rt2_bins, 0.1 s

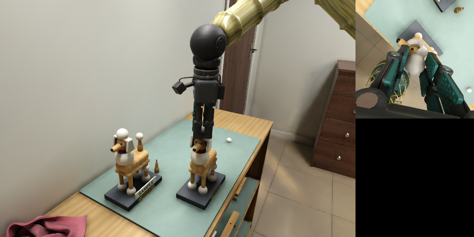R 775 -97 247, 0 0 -100, 5 -100 0, 30. Camera 817 497 549, 4 -91 -42, -100 -5 2

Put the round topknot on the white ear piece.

0 128 128 127 128 128 128 255
